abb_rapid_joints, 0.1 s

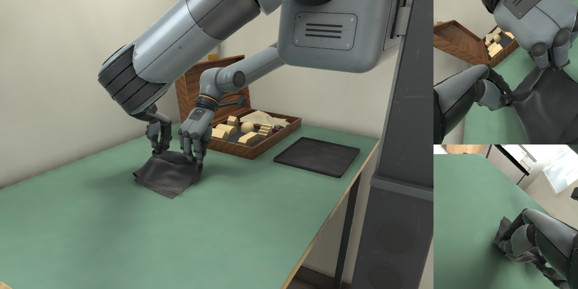R joints 37 53 -77 116 62 -39 -21, 388 -28 841, -1 0 -100, 3 100 0, 0, tips 17 37 123, 23 47 124, 6 47 124, -14 43 57. L joints 41 28 -58 83 75 -56 -46, 519 -24 841, -1 0 -100, 3 100 0, 0, tips 17 -42 122, 24 -57 124, 6 -54 123, -14 -43 57. Torso joints 760. Base. Camera -128 745 1224, 48 -81 -34, -85 -52 4
T_ROB_R: MoveAbsJ [37.2,52.6,-76.5,116.4,62.1,-38.9,-21.1], vmax, fine, tool0;
T_ROB_R: g_MoveTo 0.0;
T_ROB_R: Set_thumb [17.1,37.2,123.0];
T_ROB_R: Set_index [23.5,47.1,123.8];
T_ROB_R: Set_middle [5.6,46.8,124.3];
T_ROB_R: Set_ring [-13.6,43.0,56.5];
T_ROB_L: MoveAbsJ [40.8,27.5,-58.1,83.1,75.5,-55.8,-46.0], vmax, fine, tool0;
T_ROB_L: g_MoveTo 0.0;
T_ROB_L: Set_thumb [17.5,-42.4,122.1];
T_ROB_L: Set_index [24.4,-57.0,124.2];
T_ROB_L: Set_middle [5.6,-53.7,123.1];
T_ROB_L: Set_ring [-13.5,-42.6,56.7];
Set_torso [760.0];
Set_base [0.0,0.0,0.0];

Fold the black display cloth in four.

T_ROB_R: MoveAbsJ [36.7,54.1,-76.7,116.0,63.6,-37.7,-23.4], vmax, fine, tool0;
T_ROB_R: Set_thumb [20.1,64.7,110.7];
T_ROB_R: Set_index [22.6,34.1,118.1];
T_ROB_R: Set_middle [5.6,34.2,116.5];
T_ROB_R: Set_ring [-13.4,42.4,56.7];
T_ROB_L: MoveAbsJ [41.2,25.5,-58.8,81.2,74.6,-54.8,-45.9], vmax, fine, tool0;
T_ROB_L: Set_thumb [20.3,-65.4,110.7];
T_ROB_L: Set_index [23.4,-43.2,118.4];
T_ROB_L: Set_middle [5.6,-43.5,117.2];
T_ROB_L: Set_ring [-13.4,-42.6,56.6];
